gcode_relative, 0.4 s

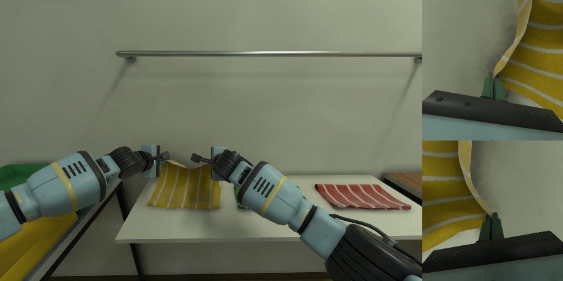R 822 -9 93, 89 18 -43, 43 -1 90, 2. L 833 185 93, 86 -28 -43, -45 1 -89, 2. Base. Head 0 22. Camera 246 0 414, 93 0 -37, 0 -100 0

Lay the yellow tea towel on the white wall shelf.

T1 G91 G1 X-1.7 Y-0.5 Z-19.4 A0.4 B2.5 C0.4 S0.0
T2 G91 G1 X-2.1 Y-0.4 Z-19.9 A0.2 B2.5 C0.3 S0.0
